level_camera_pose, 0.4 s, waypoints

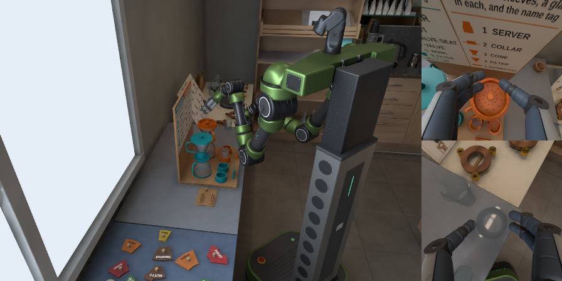R 196 1017 1865, -22 87 45, 90 -1 44, 58, tips 0 -37 146, 12 38 147, -12 38 147. L -40 759 1574, -70 71 6, 8 0 100, 24, tips 0 21 145, 12 -20 146, -12 -21 147. Base. Camera 1075, 0 52 85, 100 1 0
R549754716478587545590499544058t500500500i500500500m500500500 L490690644430571506508500600024t500500500i500500500m500500500 B500500500

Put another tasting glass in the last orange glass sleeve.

R549754716477586545589500545047t500505499i500495500m500495500 L490689643430571506508500600024m500499500
